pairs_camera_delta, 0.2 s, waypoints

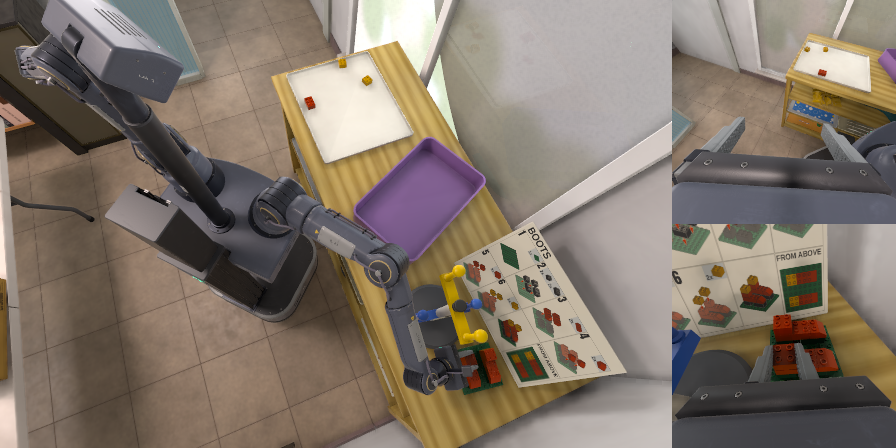R 399 404 1021, 81 3 59, 22 91 -34, 30. L -642 -467 1057, 60 -24 77, 63 73 -26, 110. Base. Camera 1156, 2 -35 -94

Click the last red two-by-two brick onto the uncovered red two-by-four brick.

R: position x=-1 y=+4 z=+12 rotation rx=-0.1 ry=-1.4 rz=+0.5 grip=-29 | L: position x=+0 y=+0 z=+0 rotation rx=+0.0 ry=+0.0 rz=+0.0 | base forward=+0 left=+0 turn_left=+0.0
